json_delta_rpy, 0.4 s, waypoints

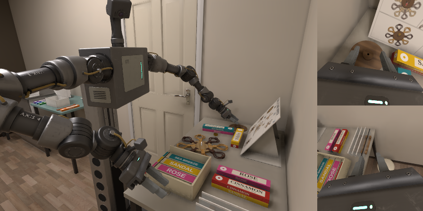R 433 -417 1049, 76 14 -64, 18 -98 0, 36. L 670 551 897, 80 0 -60, 0 -100 0, 61. Base. Camera 584 -794 1423, -36 88 -30, 93 37 -4

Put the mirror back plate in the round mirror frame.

{"right": {"position": {"x": 0.6, "y": -0.1, "z": -0.2}}, "left": {"position": {"x": 8.7, "y": 0.1, "z": -36.0}, "rotation": {"roll": 0.0, "pitch": 0.0, "yaw": 0.1}}}
